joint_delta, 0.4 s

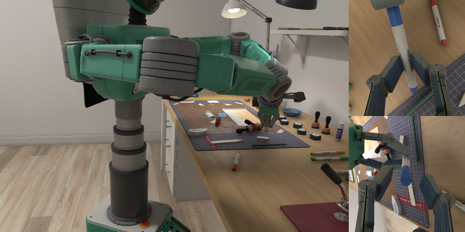R joints 96 34 78 98 125 38 -134, 521 -18 160, 1 77 -64, 0 -64 -77, 40. L joints 99 33 71 97 -58 -41 -43, 522 47 116, 0 -65 -76, -100 0 0, 13. Torso joints 229. Base. Camera 522 -946 416, -31 90 -29, 94 34 3

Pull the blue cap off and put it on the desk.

R493496502497499494497460 L500500500500500500500488 B500500500
